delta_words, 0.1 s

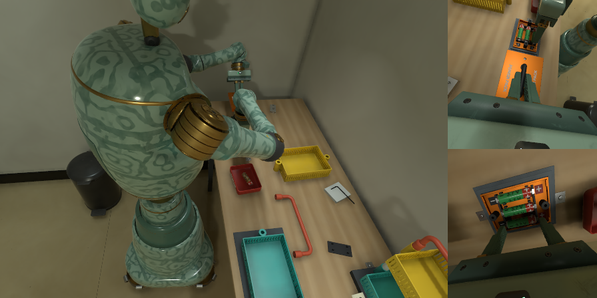R 122 812 842, 0 100 -1, 14 -1 -99, 69. L 124 735 1047, 10 75 -65, -99 1 -14, 9. Base. Camera 861, 5 73 68, 100 -7 0

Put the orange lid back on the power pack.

R up 19 near 1 tipaway 0 L right 0 close 9 B500500500
